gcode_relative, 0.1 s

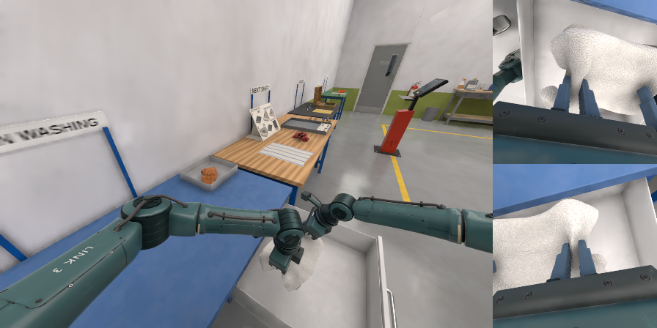R 529 -202 854, 33 35 -88, 82 -57 9, 13. L 408 -117 855, 14 -9 -99, 81 -56 17, 14. Base. Head 0 30. Camera 120 0 1374, 87 0 -50, 0 -100 0

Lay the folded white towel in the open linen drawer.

T1 G91 G1 X0.0 Y-0.4 Z-9.7 A0.0 B0.0 C0.0 S8.6
T2 G91 G1 X0.2 Y-0.5 Z-10.2 A0.0 B0.0 C0.0 S8.1
